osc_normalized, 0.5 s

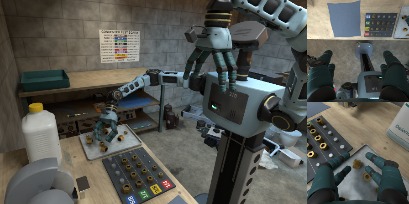R 617 -260 72, 46 53 -71, 75 -66 -1, 34, tips 19 -25 131, 19 25 131, -19 25 131, -19 -25 131. L 443 157 452, 0 0 -100, 0 -100 0, 112, tips 19 66 131, 19 -66 131, -19 -66 131, -19 66 131. Base. Camera 819 489 581, -49 -78 -38, -86 52 5

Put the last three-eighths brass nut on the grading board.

[0.025, -0.109, -0.109, 0.005, -0.014, 0.055, 0.39, 0.000, 0.000, 0.000, 0.000, 0.000, 0.000, 0.000, 0.000, 0.000, 0.000, 0.000, 0.000, 0.000, 0.000, 0.000, 0.000, 0.000, 0.000, -1.00, 0.000, 0.000, 0.000, 0.000, 0.000, 0.000, 0.000, 0.000, 0.000, 0.000, 0.000, 0.000, 0.000, 0.000, 0.000]
